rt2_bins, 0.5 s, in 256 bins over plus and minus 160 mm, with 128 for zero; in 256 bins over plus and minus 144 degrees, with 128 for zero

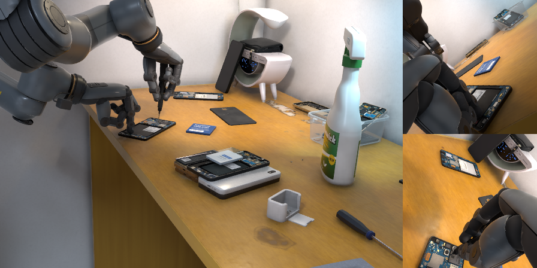R 554 -142 74, 1 0 -100, 98 19 1, 0, tips 17 38 123, 24 53 124, 6 55 124, -14 43 56. L 464 -154 16, 46 -13 -88, -85 23 -48, 0, tips 23 -44 81, 23 -40 121, 6 -44 75, -13 -40 67. Base. Camera -174 -1048 377, 65 68 -32, 73 -68 4

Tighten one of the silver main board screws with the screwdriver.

0 126 130 128 128 128 177 255 129 134 125 128 125 127 128 125 126 128 128 128 128 128 128 128 128 128 255 128 128 128 128 127 128 128 128 128 128 128 128 128 128 128
